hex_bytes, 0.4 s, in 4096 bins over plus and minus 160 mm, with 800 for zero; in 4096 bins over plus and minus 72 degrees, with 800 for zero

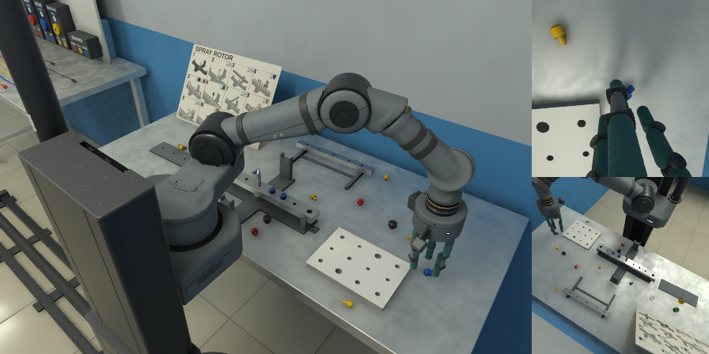R 376 733 614, 10 99 7, 99 -10 1, 42. Base. Camera 777, -1 61 79, 100 1 0

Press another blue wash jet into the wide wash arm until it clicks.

8027FC8A08077B57E9C21800800800
